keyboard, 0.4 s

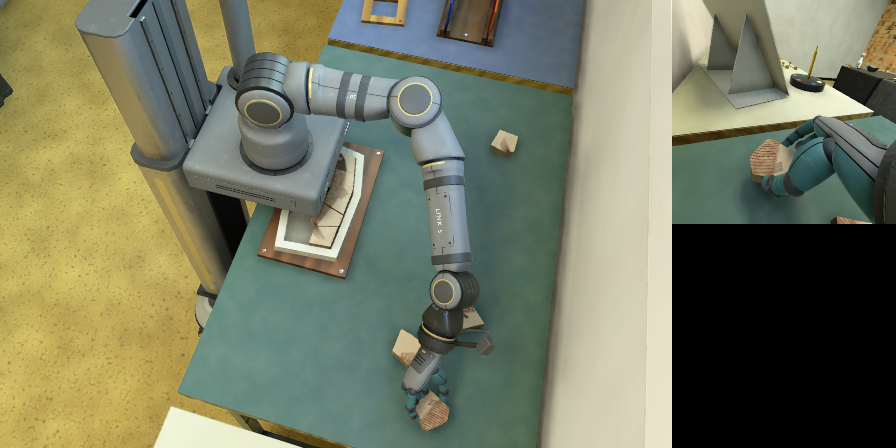R 161 981 191, 29 83 -48, -86 0 -52, 27, tips 12 12 104, 13 68 105, 5 37 54. Base. Camera 1025, 0 87 49, 100 0 0

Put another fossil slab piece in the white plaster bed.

> d22 r18 w91 q10 x15
